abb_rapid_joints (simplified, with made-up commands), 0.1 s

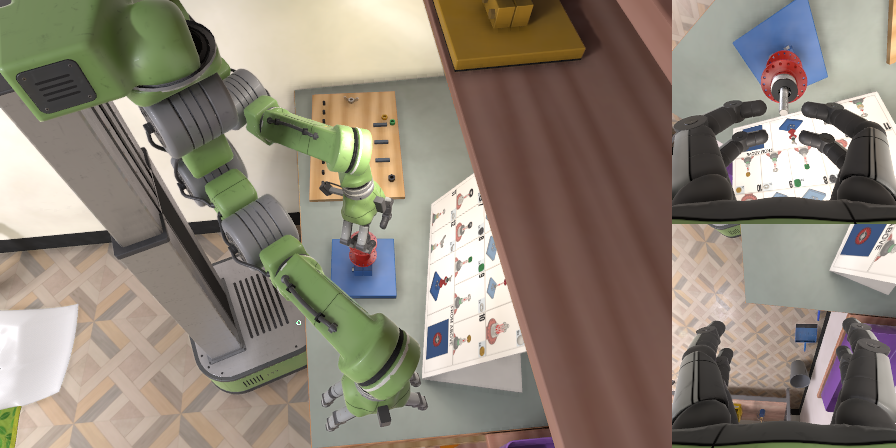R joints 75 -8 89 36 111 158 47, 192 -623 262, 0 0 -100, 98 -18 0, 126, tips 18 -74 147, 18 74 147, -18 74 147, -18 -74 147. L joints -63 13 52 44 39 -121 -37, 336 -294 180, 11 -15 -98, 78 62 0, 34, tips 18 25 131, 18 -25 131, -18 -25 131, -18 25 131. Torso joints 784. Base. Camera 110 -768 1062, 16 51 -85, 92 -38 -5
T_ROB_R: MoveAbsJ [75.3,-8.3,89.0,35.7,111.1,158.0,46.6], v10, fine, tool0;
T_ROB_R: g_MoveTo 126.1;
T_ROB_R: Set_thumb [18.4,-73.8,146.7];
T_ROB_R: Set_index [18.4,73.7,146.7];
T_ROB_R: Set_middle [-18.4,73.7,146.7];
T_ROB_R: Set_ring [-18.4,-73.7,146.7];
T_ROB_L: MoveAbsJ [-63.4,12.8,51.6,43.8,39.2,-120.8,-37.1], v10, fine, tool0;
T_ROB_L: g_MoveTo 34.0;
T_ROB_L: Set_thumb [17.9,24.7,131.0];
T_ROB_L: Set_index [18.4,-25.3,130.9];
T_ROB_L: Set_middle [-18.4,-25.2,130.6];
T_ROB_L: Set_ring [-18.4,25.0,130.7];
Set_torso [784.2];
Set_base [0.0,0.0,0.0];

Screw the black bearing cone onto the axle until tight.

T_ROB_R: MoveAbsJ [75.2,-8.3,89.0,35.7,111.1,158.0,46.6], v10, fine, tool0;
T_ROB_L: MoveAbsJ [-62.4,12.6,56.9,41.3,41.8,-126.8,-27.7], v300, fine, tool0;
T_ROB_L: g_MoveTo 27.5;
T_ROB_L: Set_thumb [18.0,21.3,130.4];
T_ROB_L: Set_index [18.4,-21.4,129.9];
T_ROB_L: Set_middle [-18.4,-21.2,130.0];
T_ROB_L: Set_ring [-18.4,21.5,130.1];
